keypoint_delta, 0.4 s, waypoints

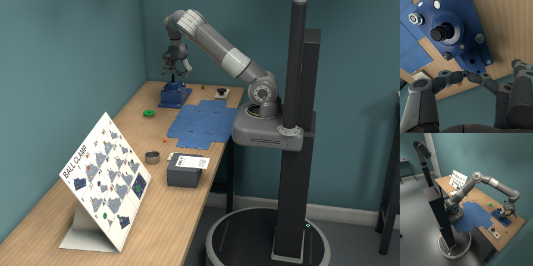R -106 841 2308, 9 99 11, -71 -1 70, 7, tips 0 -18 158, 30 105 171, 0 12 160, -30 110 169. Base. Camera 953, 0 45 89, 100 1 0

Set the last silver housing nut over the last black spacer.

R509494454497500494515500490t500503498i500500500m500497498r500505496 B500500500
